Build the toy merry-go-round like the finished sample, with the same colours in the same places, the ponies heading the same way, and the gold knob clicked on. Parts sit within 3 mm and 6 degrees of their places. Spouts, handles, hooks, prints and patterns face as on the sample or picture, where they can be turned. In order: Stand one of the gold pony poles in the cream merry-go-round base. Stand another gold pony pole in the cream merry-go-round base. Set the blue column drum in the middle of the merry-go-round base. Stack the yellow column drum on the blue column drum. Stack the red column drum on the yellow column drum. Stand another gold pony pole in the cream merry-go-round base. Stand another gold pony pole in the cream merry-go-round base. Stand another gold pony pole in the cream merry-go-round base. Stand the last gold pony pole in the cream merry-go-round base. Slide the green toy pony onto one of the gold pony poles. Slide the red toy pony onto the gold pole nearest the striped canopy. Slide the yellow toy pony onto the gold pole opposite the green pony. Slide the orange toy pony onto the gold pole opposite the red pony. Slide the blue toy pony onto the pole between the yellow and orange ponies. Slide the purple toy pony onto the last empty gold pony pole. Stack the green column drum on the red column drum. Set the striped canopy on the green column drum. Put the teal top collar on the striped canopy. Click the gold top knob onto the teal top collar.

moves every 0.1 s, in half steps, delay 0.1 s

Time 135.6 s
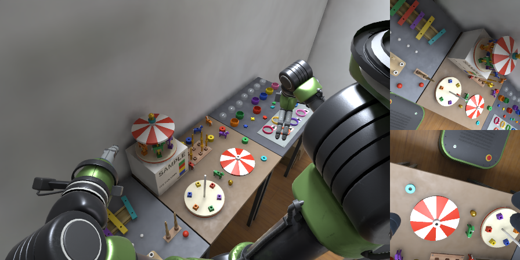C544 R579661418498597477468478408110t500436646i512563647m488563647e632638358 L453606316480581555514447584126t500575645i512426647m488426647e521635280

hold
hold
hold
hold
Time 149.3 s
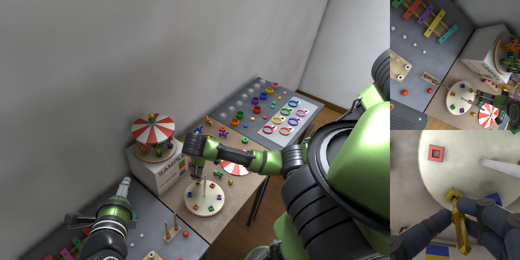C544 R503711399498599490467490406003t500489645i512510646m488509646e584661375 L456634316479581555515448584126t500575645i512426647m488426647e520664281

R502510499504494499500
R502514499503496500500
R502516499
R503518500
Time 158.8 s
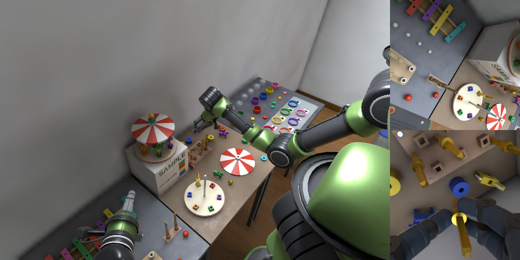C544 R505704461454588513418464455004t500490644i512510646m488510646e582671398 L457649317479581555515448584126t500575645i512426647m488426647e520679281

R513478442488578560500
R514486431481580558500
R516490422476582554500
R515496415471582548500
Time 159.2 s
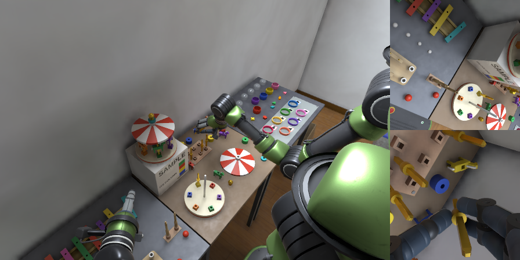C544 R505701453437571532424436493004t500490644i512510646m488510646e593677388 L457649317479581555515448584126t500575645i512426647m488426647e520679281

R511498410466582544500
R506500404462584539500
R503500399457584533500
R499500394454584528500
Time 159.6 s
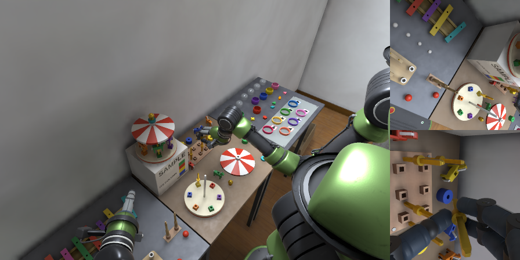C544 R507700439439563548448423536004t500490644i512510646m488510646e601681380 L457649316479581554515448584126t500575645i512426647m488426647e520679281

R495498392449582522500
R487496389445582517500
R480494389443580511500
R473492387440580504500
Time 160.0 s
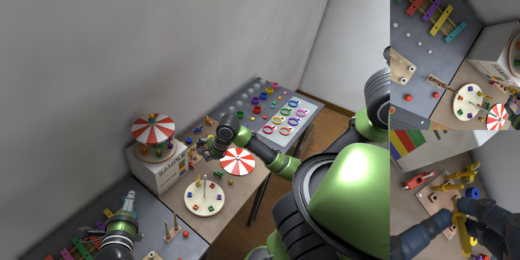C544 R505700422455571555482433572004t500490644i512510646m488510646e603682376 L457649316479581554515448584126t500575645i512426647m488426647e520679281

R467492386438578498500
R463490387435576492500
R460490387433574486500
R459492388433572479500
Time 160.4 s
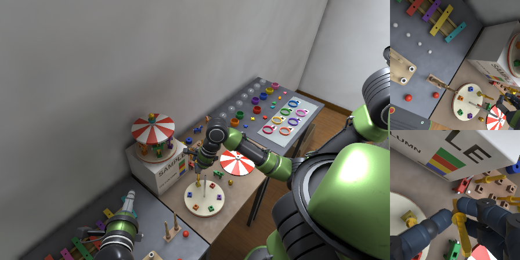C544 R499699402480589540521464591004t500490644i512510646m488510646e591679376 L457649316479581554515448584126t500575645i512426647m488426647e520679281

R460496387435566475500
R469506388446554476500
R481516388460540481500
R503534396476524488500
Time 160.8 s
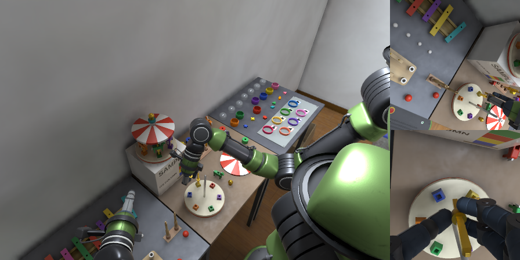C544 R494700386499599516545486588003t500490644i512510646m488510646e582675377 L456649317479581554515448584126t500575645i512426647m488426647e520679281

R524550410486512495500
R539558437
R541554461
R530538480
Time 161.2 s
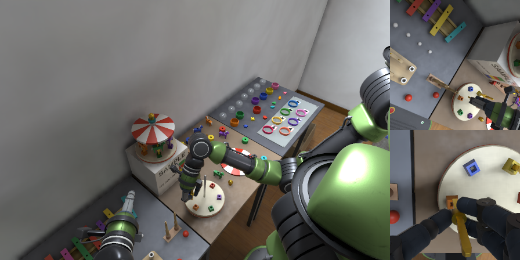C544 R497707372504600508551491586003t500490644i512510646m488510646e585677373 L457649316479581555515448584126t500575645i512426647m488426647e520679281

R518522491
hold
hold
hold
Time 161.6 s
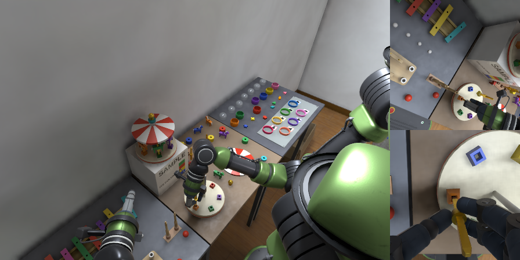C544 R500711370503600508551492586003t500490644i512510646m488510646e589678372 L457649316479581555515448584126t500575645i512426647m488426647e520679281

hold
R501500502500500497500
R500502500499500496500
R498502501499500493500
R500506500498500494500
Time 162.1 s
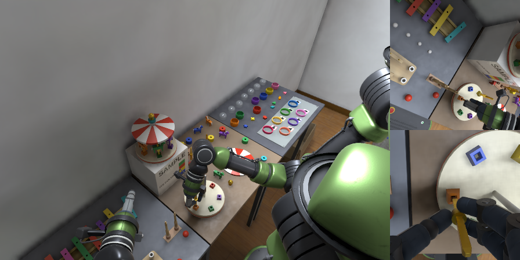C544 R499712370505600508551491586003t500490644i512510646m488510646e588678372 L457649316479581555515448584126t500575645i512426647m488426647e520679281

R500510500498500494500
R503514500
R503518500
R503520500
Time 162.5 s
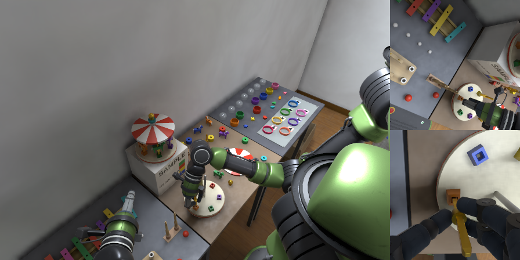C544 R499714370508599507550490586003t500490644i512510646m488510646e587678373 L457649316479581555515448584126t500575645i512426647m488426647e520679281

R503520500
R503518500
R503514500
hold
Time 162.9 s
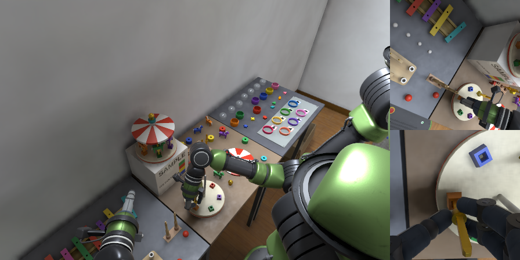C544 R499716370508599507550490586003t500490644i512510646m488510646e588678373 L457649316479581555515448584126t500575645i512426647m488426647e520679281

Rt500505498i500494498m500494497
hold
hold
Rt500503499i500497499m500497499
